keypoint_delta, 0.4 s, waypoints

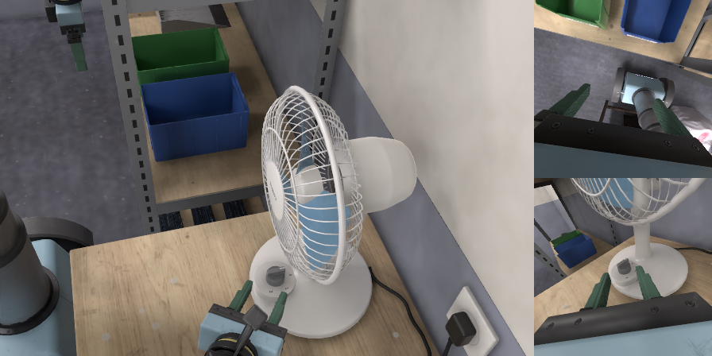R 37 758 430, 32 33 89, 94 -1 -34, 45. L -360 733 995, 0 100 0, 28 0 -96, 110. Camera 837, 4 75 66, 100 -6 0

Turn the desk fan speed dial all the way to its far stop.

R512516533499499499499499499 L500500500
